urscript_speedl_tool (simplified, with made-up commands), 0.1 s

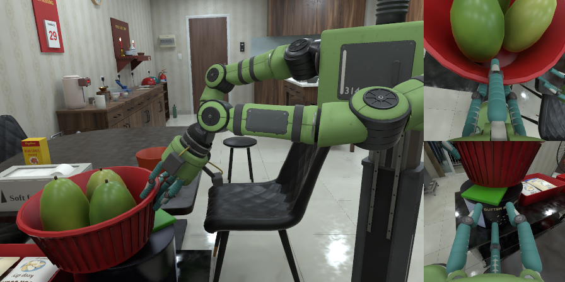R -152 371 800, -42 17 -89, -82 -50 29, 50. L -138 290 595, -63 78 7, -48 -45 75, 29. Camera 454, -1 27 96, 100 4 0

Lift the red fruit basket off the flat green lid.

right: speedl(in_tool([0.000, 0.000, 0.000, 0.00, 0.00, 0.00]), a=5)
right: rq_move(130)
left: speedl(in_tool([0.016, 0.019, -0.022, -0.03, 0.10, 0.04]), a=5)
left: rq_move(255)
